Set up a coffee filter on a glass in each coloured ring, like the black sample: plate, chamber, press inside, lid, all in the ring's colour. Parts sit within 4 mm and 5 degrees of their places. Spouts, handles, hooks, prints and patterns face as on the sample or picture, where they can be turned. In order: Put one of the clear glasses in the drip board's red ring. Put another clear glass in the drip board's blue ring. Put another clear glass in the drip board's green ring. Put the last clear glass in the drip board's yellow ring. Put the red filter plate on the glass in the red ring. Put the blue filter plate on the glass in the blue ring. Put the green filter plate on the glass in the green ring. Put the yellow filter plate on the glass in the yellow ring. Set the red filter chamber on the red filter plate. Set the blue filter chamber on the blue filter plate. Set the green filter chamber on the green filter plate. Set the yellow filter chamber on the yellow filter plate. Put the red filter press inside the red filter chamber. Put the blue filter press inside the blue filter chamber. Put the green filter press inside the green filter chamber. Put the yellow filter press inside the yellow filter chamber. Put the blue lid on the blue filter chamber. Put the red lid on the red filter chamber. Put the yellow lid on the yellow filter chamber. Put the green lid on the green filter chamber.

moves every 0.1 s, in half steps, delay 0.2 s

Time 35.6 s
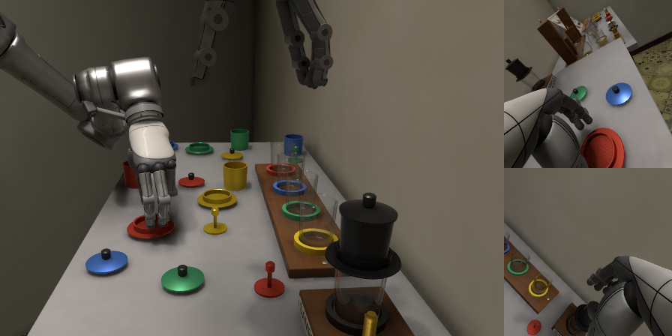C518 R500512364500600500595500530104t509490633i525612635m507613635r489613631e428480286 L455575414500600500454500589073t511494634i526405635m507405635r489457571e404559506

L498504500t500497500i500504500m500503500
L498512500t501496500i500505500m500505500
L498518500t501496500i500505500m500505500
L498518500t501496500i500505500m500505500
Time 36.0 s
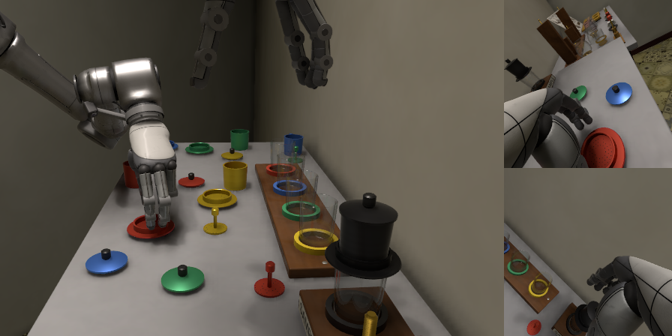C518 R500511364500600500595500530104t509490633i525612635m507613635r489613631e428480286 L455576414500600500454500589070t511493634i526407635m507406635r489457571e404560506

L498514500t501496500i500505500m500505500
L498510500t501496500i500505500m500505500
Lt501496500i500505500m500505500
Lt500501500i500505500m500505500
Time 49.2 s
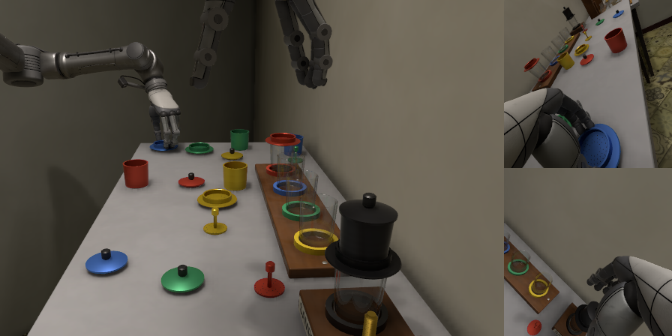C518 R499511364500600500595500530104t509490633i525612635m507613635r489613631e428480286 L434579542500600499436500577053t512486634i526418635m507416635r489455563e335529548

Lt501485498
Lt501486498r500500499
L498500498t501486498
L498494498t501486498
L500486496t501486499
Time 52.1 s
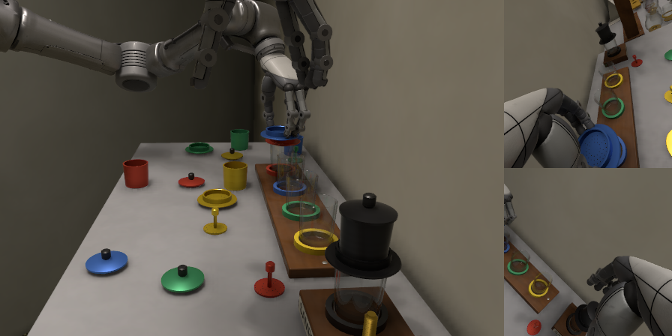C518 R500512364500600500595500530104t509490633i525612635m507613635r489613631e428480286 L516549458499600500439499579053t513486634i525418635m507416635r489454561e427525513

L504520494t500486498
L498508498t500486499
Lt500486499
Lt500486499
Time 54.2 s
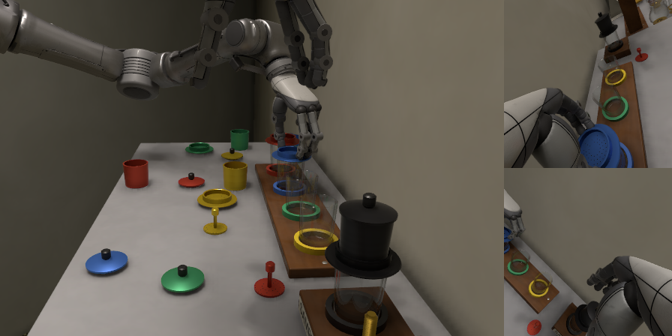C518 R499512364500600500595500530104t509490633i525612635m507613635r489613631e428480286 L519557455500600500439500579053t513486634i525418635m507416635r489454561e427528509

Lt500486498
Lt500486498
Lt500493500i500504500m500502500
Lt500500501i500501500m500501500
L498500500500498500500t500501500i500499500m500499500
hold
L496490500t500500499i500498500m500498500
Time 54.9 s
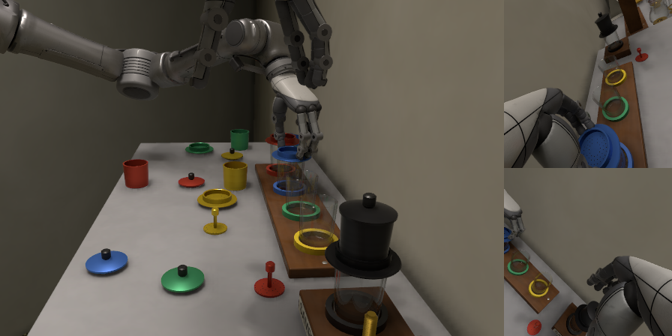C518 R499512364500600500595500530104t509490633i525612635m507613635r489613631e428480286 L519557455500600500439500579055t512488635i526417636m507416635r489454561e427529509

L496474500t500501500m500498500
L489460513t499504500i500495500m500495500r500500501
L475452531t499507500i500490500m500491500r500502505
L458460554t499505500m500492500r500503507
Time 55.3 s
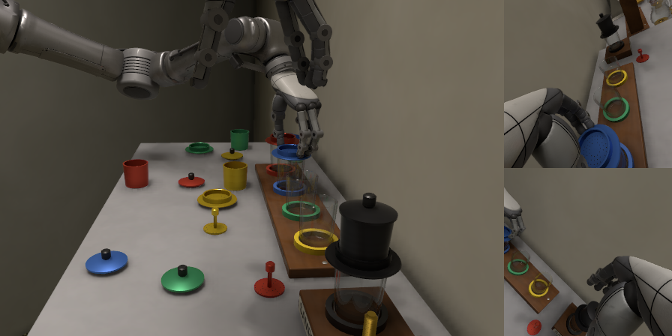C518 R500512364500600500595500530104t509490633i525612635m507613635r489613631e428480286 L519554455500600500438500578058t512489634i526415635m507414635r489454561e427527511

L443476577t500502500i500494500r500502507
L434494589r500501505
L434504593r500500503
L434512591500502502500r500500502
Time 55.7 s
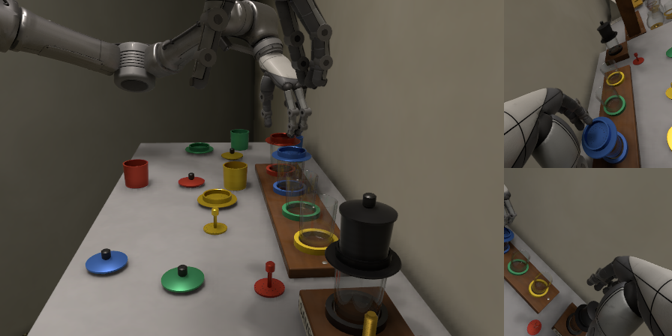C518 R499512364500600500595500530104t509490633i525612635m507613635r489613631e428480286 L510548468501600500438500578072t511494634i526405636m507405635r489457568e417525524

L434518591
L432522591
L434524589
L434526587e426502539
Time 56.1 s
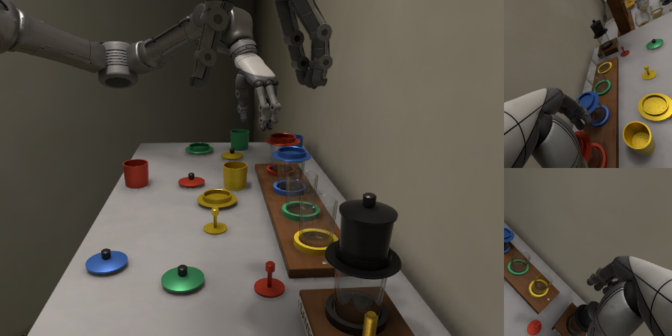C518 R499512364500600500595500530104t509490633i525612635m507613635r489613631e428480286 L496551488501600500439500579072t511494634i526405636m507405635r489457571e400525537

L436530587
L436532587
L436534587
L436536585
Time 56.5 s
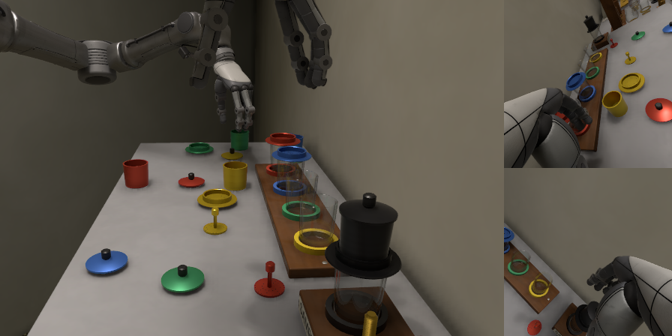C518 R499512364500600500595500530104t509490633i525612635m507613635r489613631e428480286 L484556505501600500439501579072t511494634i526405636m507405635r489457571e387525544

L438538583
L440542581500502502500
L443546575
L455542560
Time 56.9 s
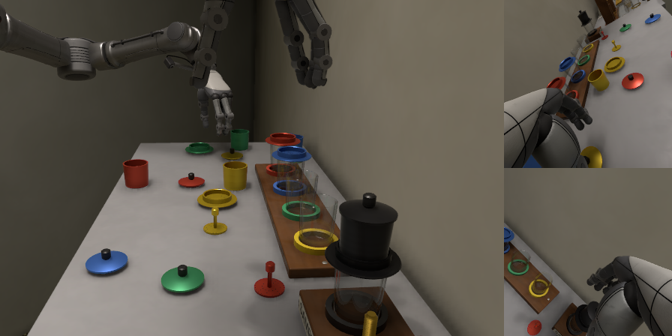C518 R499511364500600500595500530104t509490633i525612635m507613635r489613631e428480286 L469565526501600500439501579072t511494634i526405636m507405635r489457571e367524550

L470534537
L483522519
hold
hold
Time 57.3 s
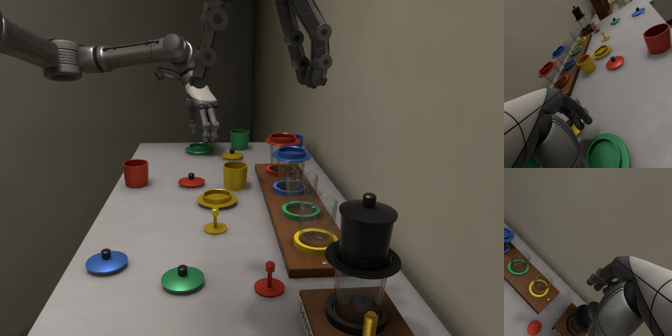C518 R499511364500600500595500530104t509490633i525612635m507613635r489613631e428480286 L461574537500600499439501579072t511494634i526405636m507405635r489457571e361525550

hold
hold
hold
L500496496
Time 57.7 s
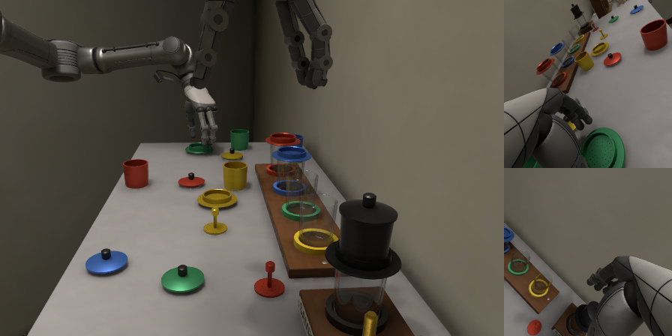C518 R499512364500600500595500530104t509490633i525612635m507613635r489613631e428480286 L460575538500600500439500579072t511494634i526405636m507405635r489457571e361525550

hold
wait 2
L496506498t500497500i500503500m500504500
L496516498t501496500i500504500m500505500
L498518498t501496500i500504500m500505500
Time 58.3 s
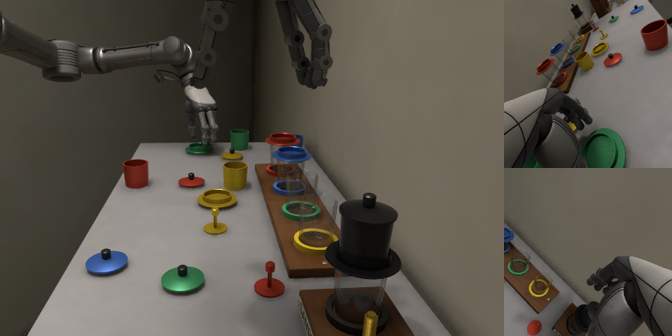C518 R499512364500600500595500530104t509490633i525612635m507613635r489613631e428480286 L461575537500600500439500579071t511493634i526406636m507406635r489457571e361526550

L498514498t501496500i500504500m500505500
L498508498t501496500i500505500m500505500
L498504498t501496500i500505500m500505500
L498502498t501496500i500505500m500505500
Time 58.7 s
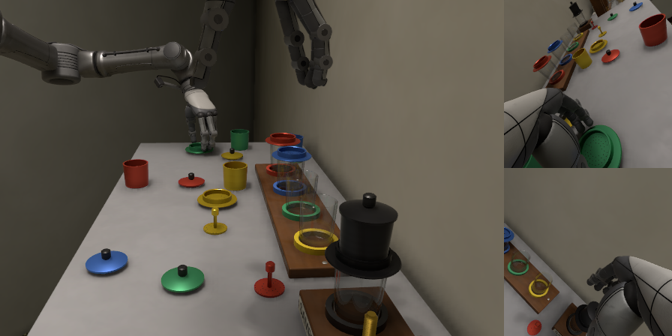C518 R499512364500600500595500530104t509490633i525612635m507613635r489613631e428480286 L461579537500600500439500579060t512488634i526411636m507413635r489457571e361527550

L498504498t501496500i500505500m500505500
Lt500501500i500505500m499500500
Lt500499500i500501500m500501500
Lt500493499i500502499m500503499r500500499
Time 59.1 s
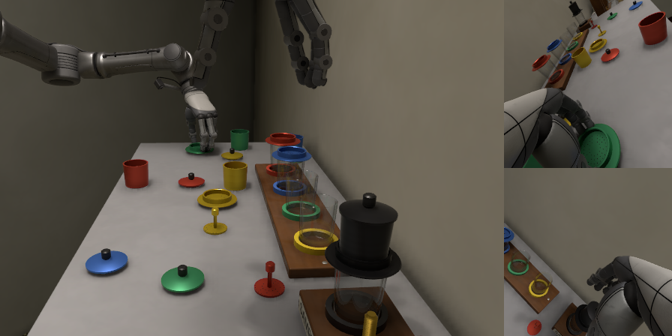C518 R499511364500600500595500530104t509490633i525612635m507613635r489613631e428480286 L461579537500600500439500579055t512487634i526416636m507416635r489457571e361528549

Lt501487499i499504499m500505499r500500497
Lt501485499i499506500m500506499
Lt501486499i499506500r500500497
L496500498t501486498i499507499m500507499r500500497
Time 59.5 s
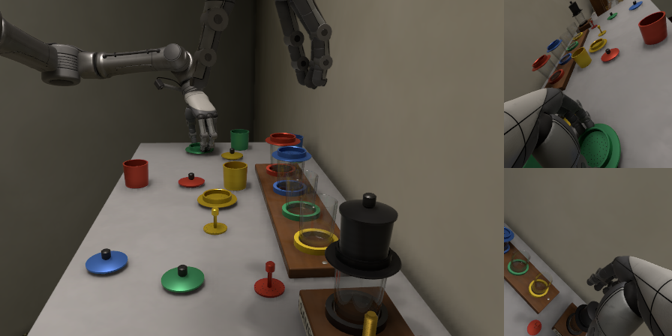C518 R499512364500600500595500530104t509490633i525612635m507613635r489613631e428480286 L461579537500600500439500579053t513486634i526416635m507416635r489457568e361528549

L496494498t501486499r500500497
L498486496t501486499r500499497
L505470488t501486499r500499497
L513456471t501486498r500499497
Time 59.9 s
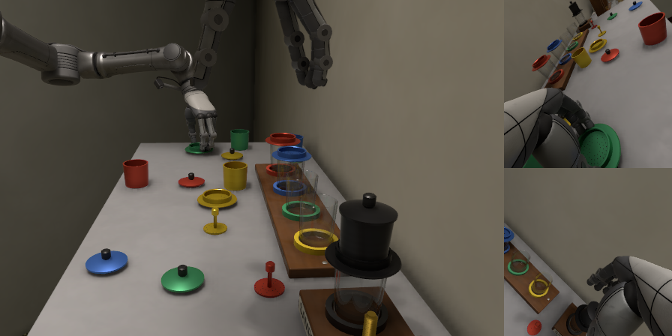C518 R500512364500600500595500530104t509490633i525612635m507613635r489613631e428480286 L461579537500600500439500579052t513486634i525417635m507417635r489457565e361528549

L526448447t500486498r500499497
L537448428t500486498
L544450416t500486499r500499499
L546454412t500486499r500498499
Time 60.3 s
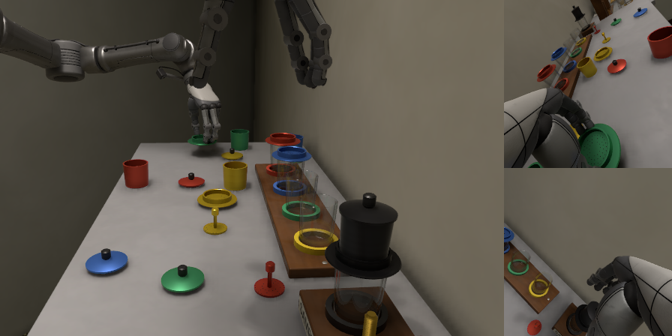C518 R499511364500600500595500530104t509490633i525612635m507613635r489613631e428480286 L466569527500600500439500579052t513486634i525417635m507417635r489455561e367525550

L548458410t500486499
L548462408t500486498
L546464408t500486498
L546466408t500486498
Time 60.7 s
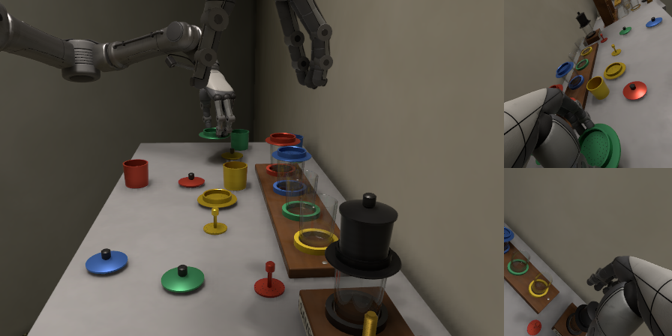C518 R499512364500600500595500530104t509490633i525612635m507613635r489613631e428480286 L477560508499600500439499579052t513486634i525417635m507417635r489453560e380525546

L548468408t500486498
L550470406t500486499
L550472406t500486499
L550472406t500486499
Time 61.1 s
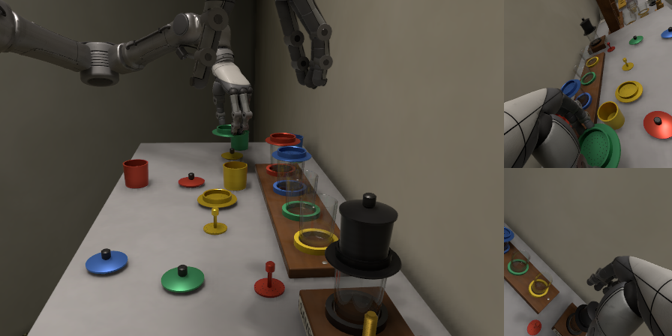C518 R499512364500600500595500530104t509490633i525612635m507613635r489613631e428480286 L488554488499600500439499579052t513486634i525417635m507417635r489453560e396526539

L550474406t500486498
L548478404t500486498
L548480404t500486498
L550482404t500486499
